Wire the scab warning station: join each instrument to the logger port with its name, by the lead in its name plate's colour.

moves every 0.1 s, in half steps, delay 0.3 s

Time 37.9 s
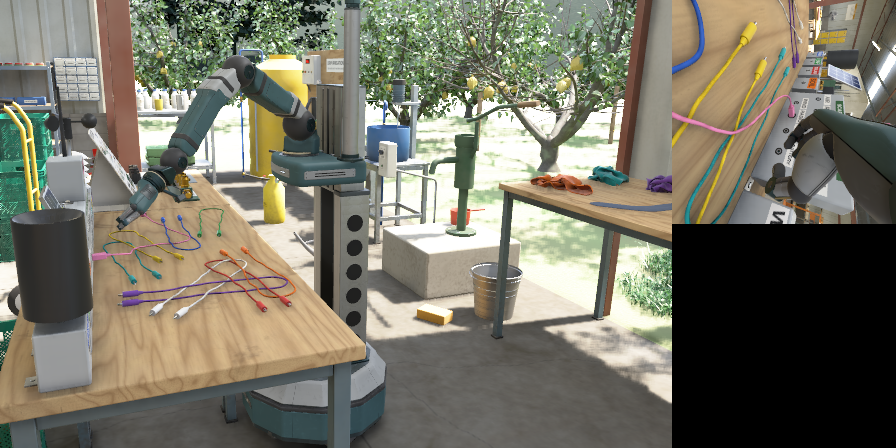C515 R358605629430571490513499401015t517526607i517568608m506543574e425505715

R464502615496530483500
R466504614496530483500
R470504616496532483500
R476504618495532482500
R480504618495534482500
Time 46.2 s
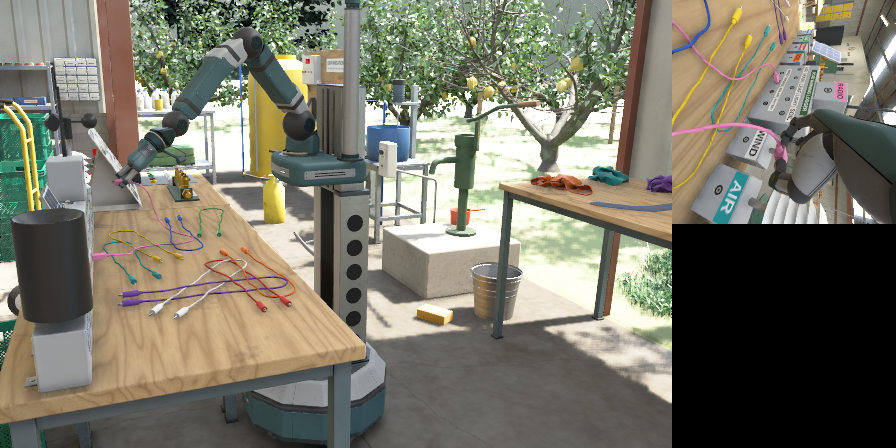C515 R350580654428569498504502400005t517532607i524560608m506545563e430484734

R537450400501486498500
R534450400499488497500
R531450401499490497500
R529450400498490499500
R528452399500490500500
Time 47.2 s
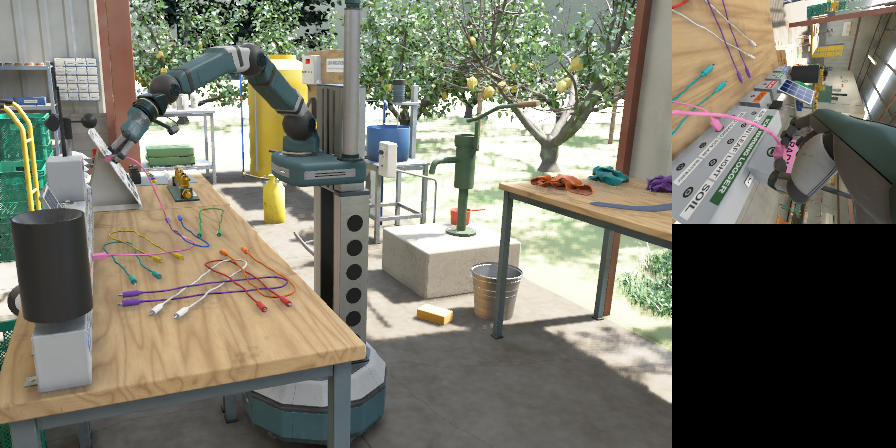C515 R365555603432571484525502403005t518532607i524560608m506545563e433499714

R484564502
R495558518
R497546519499500502500
R498526511
R499508504
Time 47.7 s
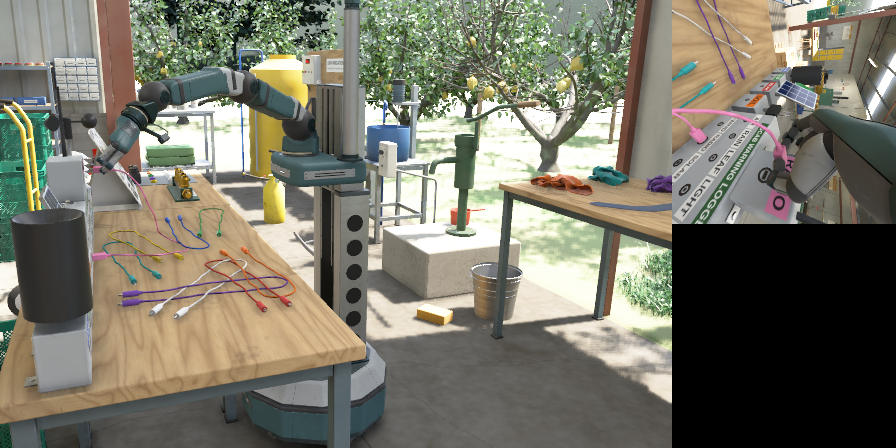C515 R363562591433572483526502403006t520532607i522560608m506545563e430516705

hold
hold
hold
hold
hold
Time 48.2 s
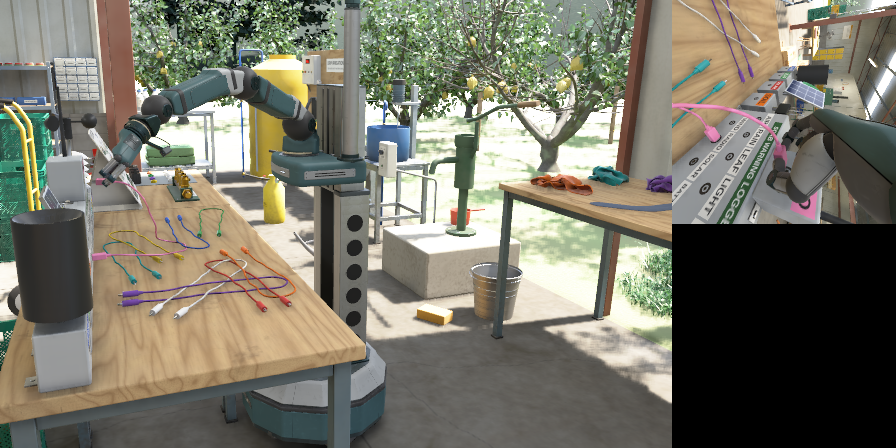C515 R363569593432571483526502403006t520532607i522560608m506545563e430514706

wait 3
R496498499498502499500
R492496497496504499500
R489496498494504498500
R491496496494504498500
R491496496
R491498496
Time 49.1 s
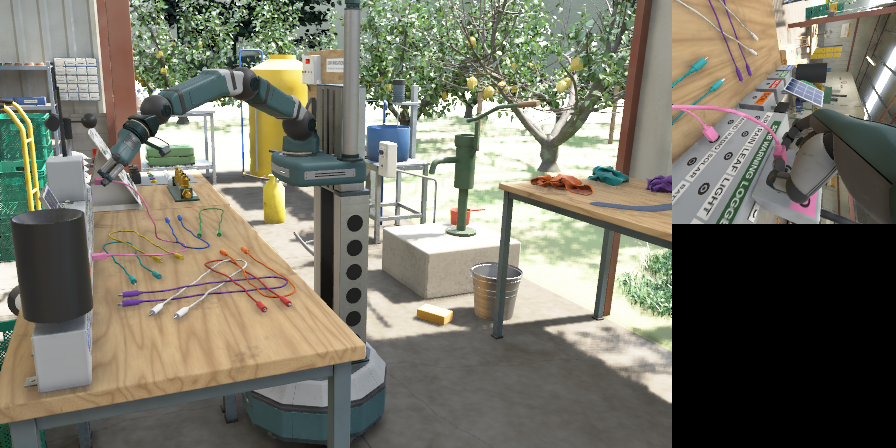C515 R362568593432571483524500403006t520532607i522560608m506545563e429514706

R492500497
R494500498
R494500498499500502500
R494500498498498503500
R497498501496496509500t503513493i499486491
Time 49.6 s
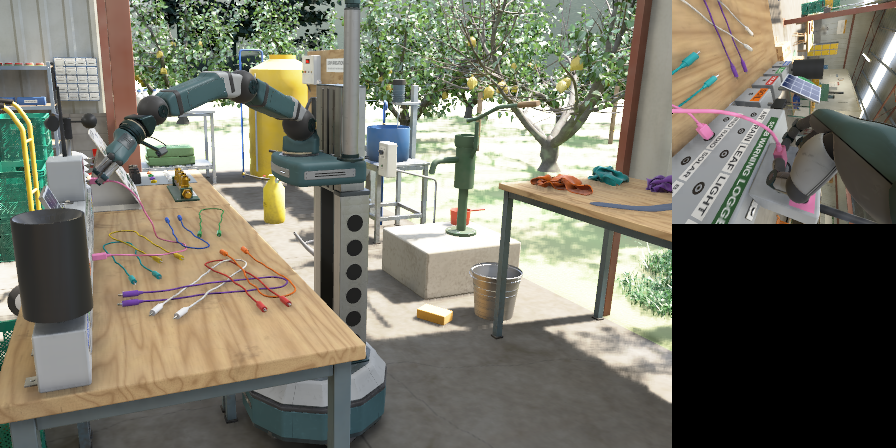C515 R360568592432571482523498403006t520532607i522560608m506545563e428517705

R499498502495494516500
R499500504494492520500
R501500503493492522500i494484489
R501500503493492522500
R499498502493492522500
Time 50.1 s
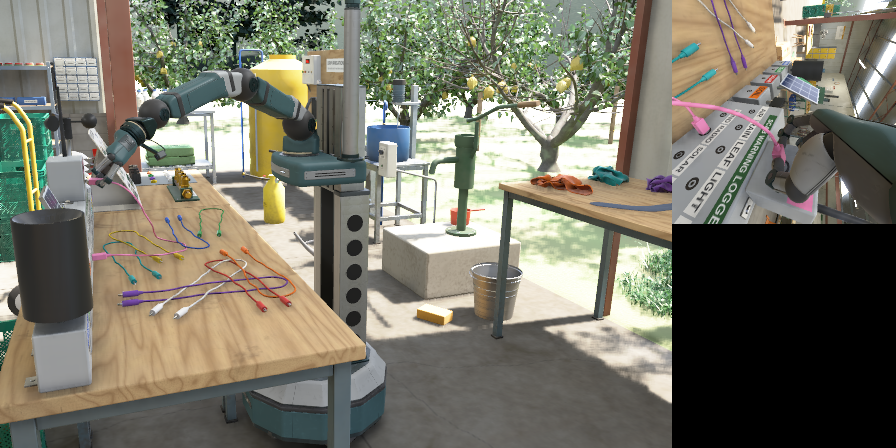C515 R359568592427565478526497404006t520531607i528559609m506545563e429515706

R498500503493492522500t503513493i499486492
R498500503493494522500
R499500502496496514500
hold
hold
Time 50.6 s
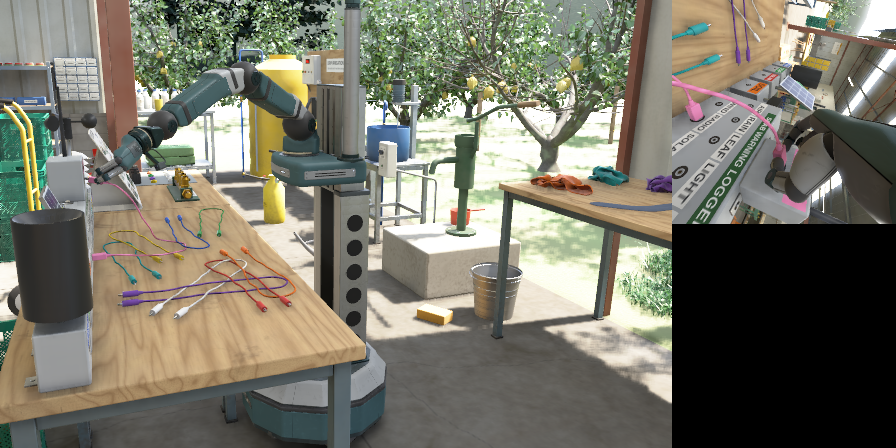C515 R359567592418549469534497406006t522532607i520560608m506545563e430510708

hold
hold
R502500501
R505500503
R511502505
R515500507500498500500
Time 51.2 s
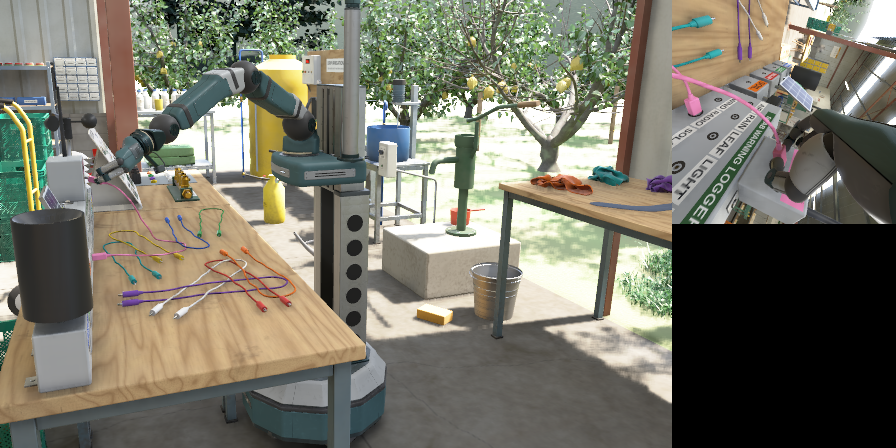C515 R358567592417545467535497406006t522532607i520560608m506545563e430510708

R511500505
hold
hold
hold
Rt500513493i501487492
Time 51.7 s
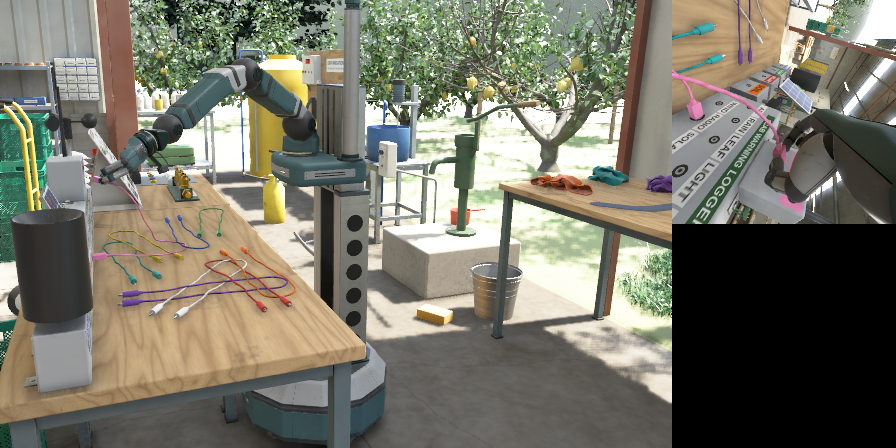C515 R361567593417545467536497407006t522532607i520560608m506545563e431508709

hold
hold
R500498500505502492500
R501498498511504483500
R502498497514506478500
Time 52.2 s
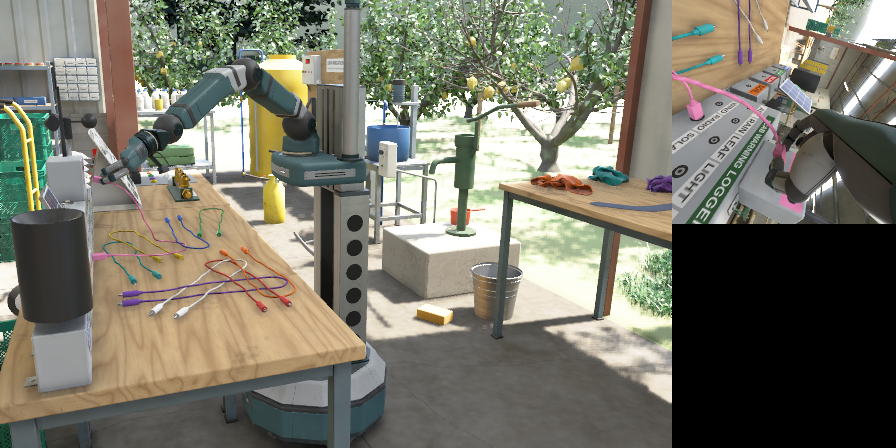C515 R361567593417545467536497407006t521532607i521560608m506545563e431508709

R502498497515506477500
R502498497516506479500
R501498498515506481500
R501498498511506483500
R501500498508504488500
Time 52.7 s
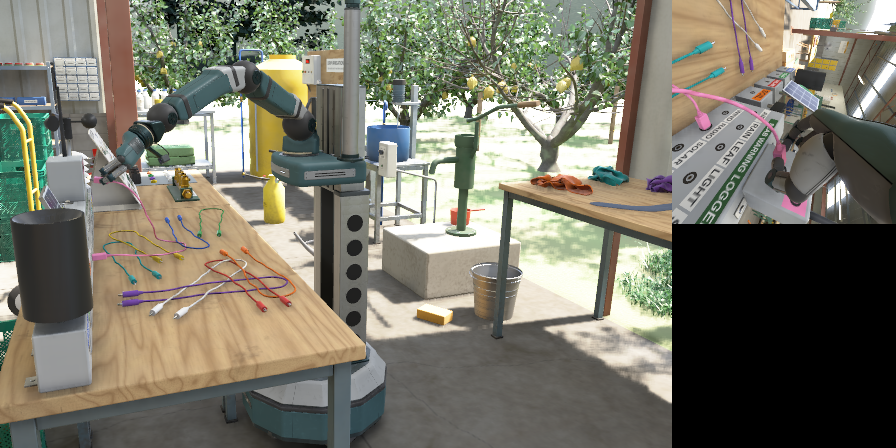C515 R361567593424560475532501405006t521532607i521560608m506545563e431510708

R501500498504502493500
hold
hold
hold
hold
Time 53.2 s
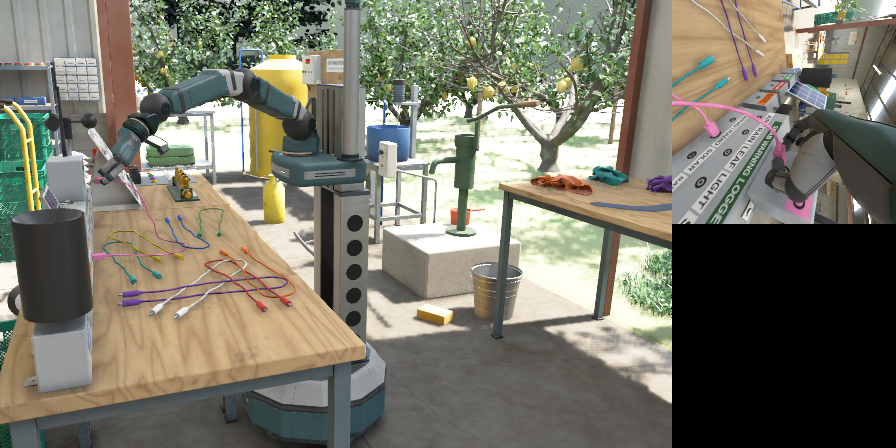C515 R362568593430569483529506404006t521532607i521560608m506545563e429515705

R493500500494504498500
R488500500489506498500
R488500500491506499500
R492500497
R493500496t499513494i500486492
R492500497
R492500497499500502500
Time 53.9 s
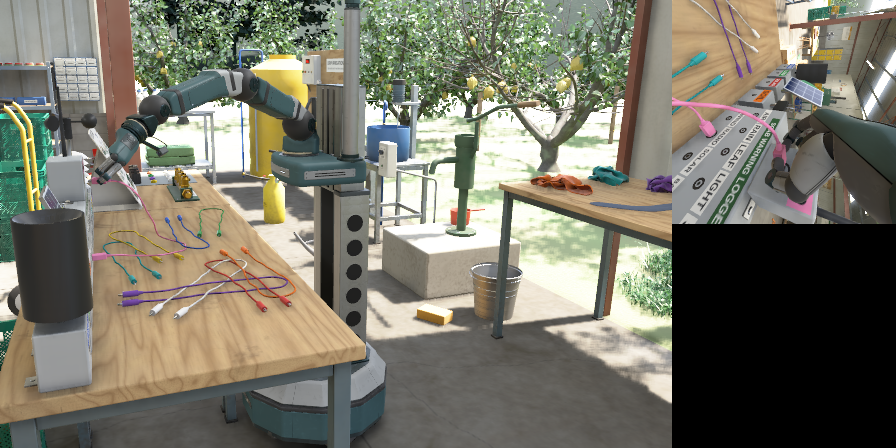C515 R360568592430569482526501403006t521532607i521560608m506545563e429515706

R494500498498500503500
R497498501495496511500
R498498503492492519500
R499498504491490525500
R499498504491490528500
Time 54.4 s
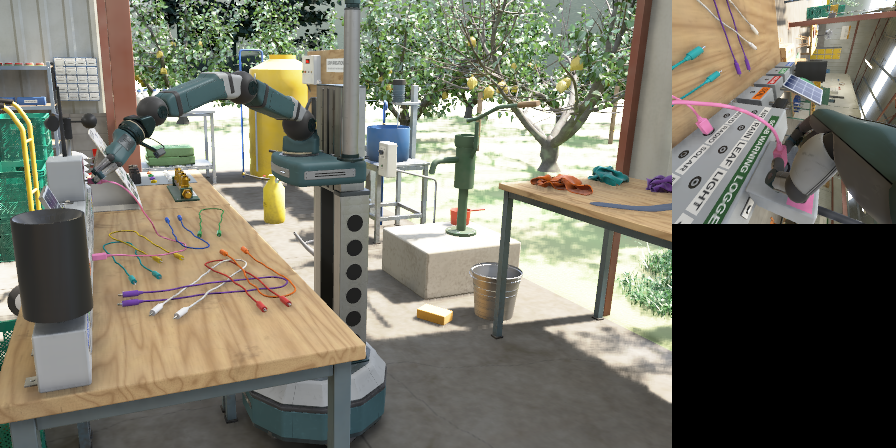C515 R359568591429568481526500403006t521532607i518559608m506545563e428517705

R499498504490490530500
R499498502491492528500
R499500502495494518500
Rt499514493i503487492
hold
